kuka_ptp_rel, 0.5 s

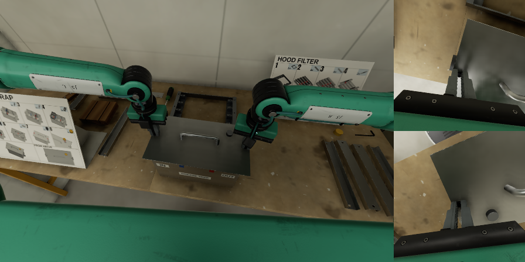R joints 83 45 -87 132 -95 92 103, 415 -151 180, 0 -1 -100, 28 96 0, 8. L joints 105 45 -111 126 -88 75 -103, 453 173 179, 0 0 -100, -2 -100 0, 8. Torso joints 713. Base. Head 3 53. Camera 130 4 635, 59 3 -80, 5 -100 0

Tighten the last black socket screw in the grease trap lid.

R: PTP_REL {A1 -1.12, A2 -0.05, A3 0.99, A4 0.01, A5 -0.51, A6 0.76, A7 13.57}
R: GRIP(18.8)
L: PTP_REL {A1 -1.20, A2 0.32, A3 1.20, A4 -0.18, A5 -0.38, A6 0.71, A7 -13.59}
L: GRIP(18.4)
SET_torso({t1 1.0})
